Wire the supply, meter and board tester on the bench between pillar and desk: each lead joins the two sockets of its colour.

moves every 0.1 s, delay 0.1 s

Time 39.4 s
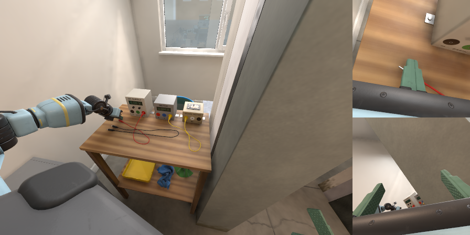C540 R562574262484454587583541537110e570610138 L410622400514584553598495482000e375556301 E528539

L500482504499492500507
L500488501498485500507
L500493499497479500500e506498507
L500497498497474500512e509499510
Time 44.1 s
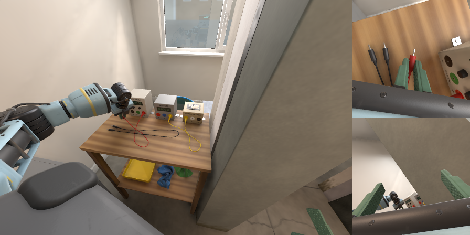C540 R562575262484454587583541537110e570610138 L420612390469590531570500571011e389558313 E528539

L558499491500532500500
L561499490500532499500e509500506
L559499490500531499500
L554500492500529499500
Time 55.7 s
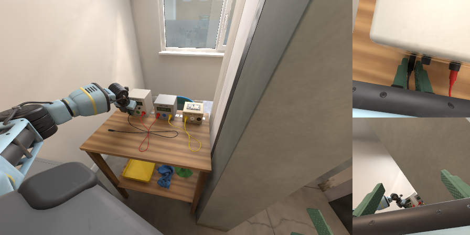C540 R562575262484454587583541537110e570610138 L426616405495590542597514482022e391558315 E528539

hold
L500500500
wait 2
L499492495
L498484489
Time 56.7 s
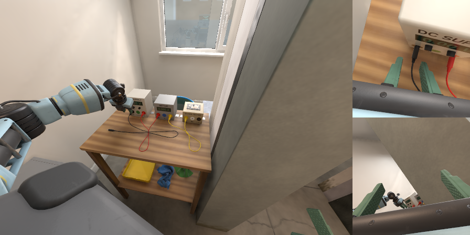C540 R562575262484454587583541537110e570610138 L424608398492590543598514489034e385555311 E528539

L487499486501472498500
L486500485501470497500
L486500485501469497500
L486501484501469497500
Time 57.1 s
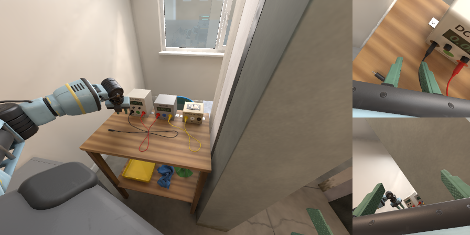C540 R562575262484454587583541537110e570610138 L418606392479590539595510529034e383554309 E528539

L486501484501469497500
L486500484501469498500
L487500484501469498500
L487501484502470497500
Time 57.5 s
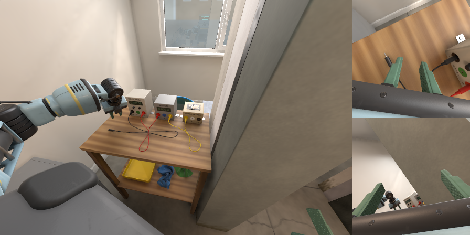C540 R562575262484454587583541537110e570610138 L412606384467590527572505569034e383555309 E528539

L488503485502472498500
L489506486501475498500
L491513487501479498500
L492519489501484499500
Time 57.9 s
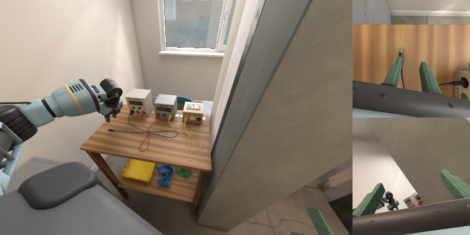C540 R562575262484454587583541537110e570610138 L406607378461591514537501593034e382555308 E528539

L494520492500490500500
L496516495500495500500
L498509497500497500500
hold
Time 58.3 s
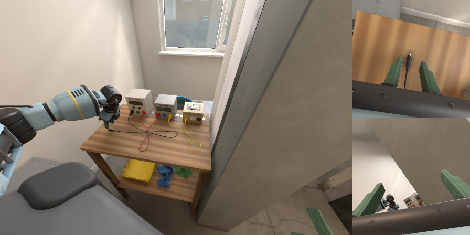C540 R562575262484454587583541537110e570610138 L404615374460591508520501598034e381557307 E528539

hold
L500506500500500500492
L500513500
L500517500e502501502
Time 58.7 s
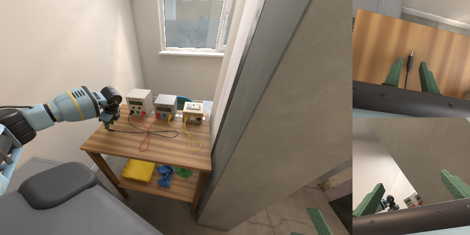C540 R562575262484454587583541537110e570610138 L403617374460591507519500598026e381557307 E528539

L500517500
L500514500
L500511499
L500505500
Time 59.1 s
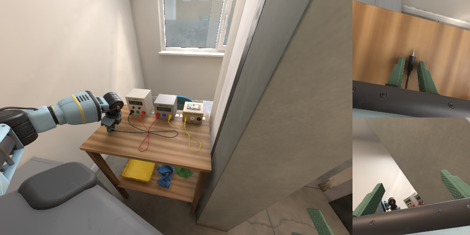C540 R562574262484454587583541537110e570610138 L403623374460591507519500598026e382558308 E528539

L500503500
hold
L500503500500500500475
hold
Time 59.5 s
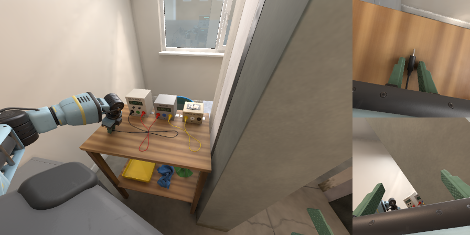C540 R562575262484454587583541537110e570610138 L403624374460591508518500598025e382558308 E528539

hold
hold
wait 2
L501494500500502500500
L505484500500505499500
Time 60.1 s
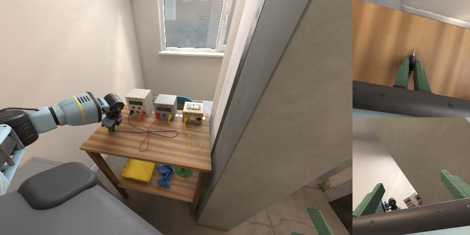C540 R562575262484454587583541537110e570610138 L404624374460591508519500598011e382558308 E528539

L513472501500509499500
L523468501501513500500
L538477500501516500500
L551490499500518499500
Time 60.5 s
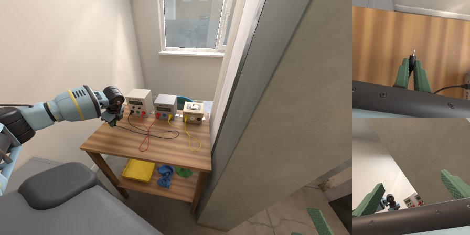C540 R562574262484454587583541537110e570610138 L411612374462591515534498594011e381556308 E528539

L557497499500519499500
L560499499501519499500
L559499499501518499500
L559500499501518498500
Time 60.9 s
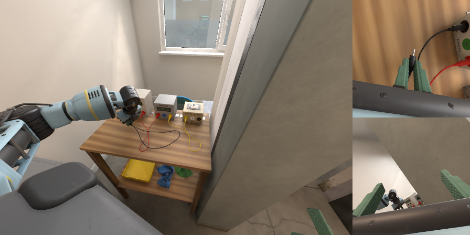C540 R562574262484454587583541537110e570610138 L437611373469592526560498580011e389558314 E528539

L559500499501518498500e529504516
L559500498501518499500
L560500498501518499500
L559501498500518498500
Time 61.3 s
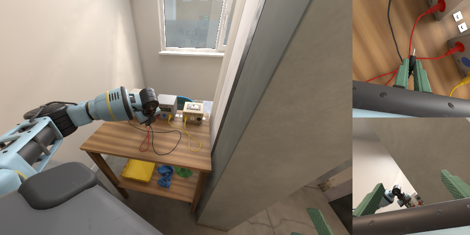C540 R562575262484454587583541537110e570610138 L463611372479592534579495561011e403561321 E528539

L559499498500519498500
L559499498501518499500
L560500498501518499500
L559500498501518499500
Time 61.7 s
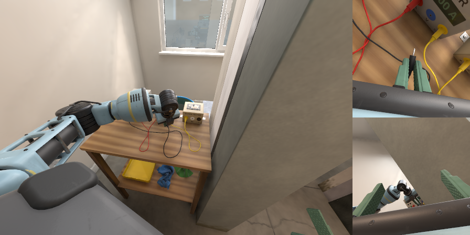C540 R562575262484454587583541537110e570610138 L489611371491592539593494536011e419564326 E528539

L560500497501519498500
L559500497501518498500
L558499498501518498500
L555501500501518499500
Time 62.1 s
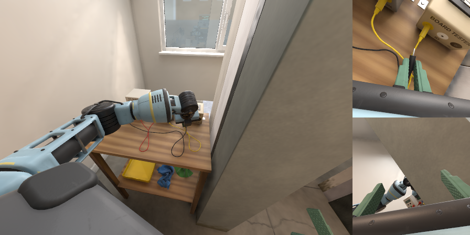C540 R562575262484454587583541537110e570610138 L516611370504592540599491509011e437564328 E528539

L541506509501516499500
L526511517501514499500
L513511518500510498500
L505509515500506499500
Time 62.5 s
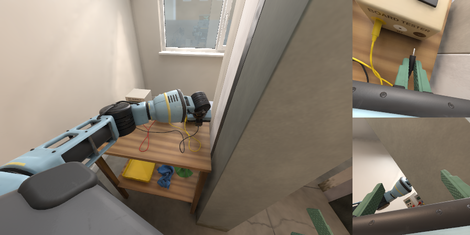C540 R562575262484454587583541537110e570610138 L532614375515591539598490486011e451564327 E528539

L501504509
L500501502500501500500
hold
hold
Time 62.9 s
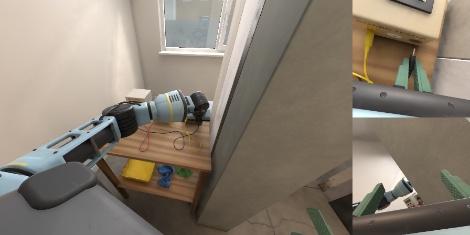C540 R562575262484454587583541537110e570610138 L533616378517591538598490482011e453565326 E528539

hold
hold
L501501504
L501502508
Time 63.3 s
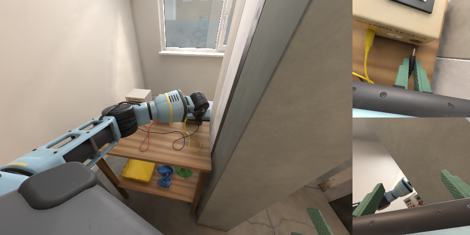C540 R562575262484454587583541537110e570610138 L533616378517591538598490482011e453565326 E528539

L502501509
L502500509
L502499511
L502499513
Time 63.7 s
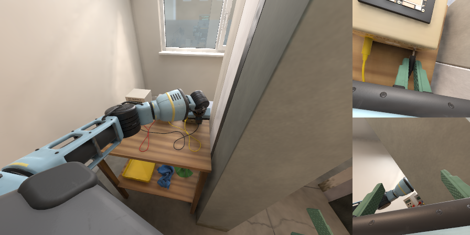C540 R562575262484454587583541537110e570610138 L534616382517591537598490482011e456564326 E528539

L503500515
L502500513
L501500510
hold
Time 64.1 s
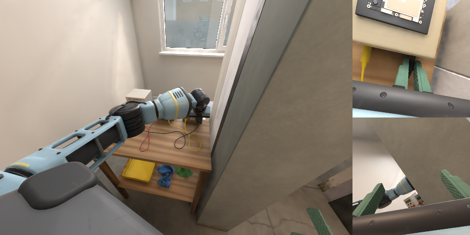C539 R562575262484454587583541537110e571610139 L534616385516592536598490482011e460563326 E528539

L501500510
hold
hold
L501500505
L500500500
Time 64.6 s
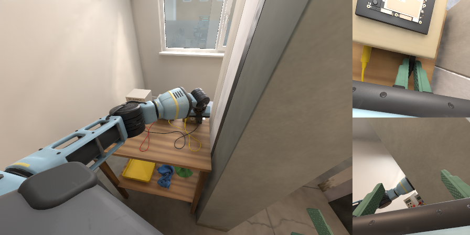C539 R562575262484454587583541537110e571610139 L534616385516592536598490482011e460563326 E528539

L500500499
hold
hold
hold
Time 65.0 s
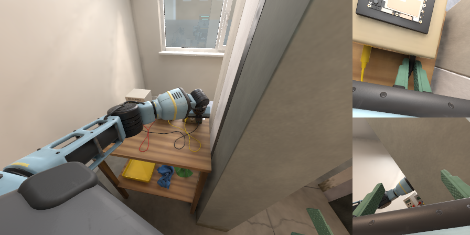C540 R562575262484454587583541537110e570610138 L534616384517591538598490482011e458564325 E528539

L500500499500500500523
hold
hold
hold
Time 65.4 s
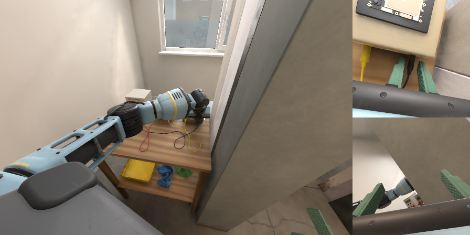C540 R562575262484454587583541537110e570610138 L534616384517591538598489482032e458564325 E528539

hold
hold
L499493495
L497485490
L491477484
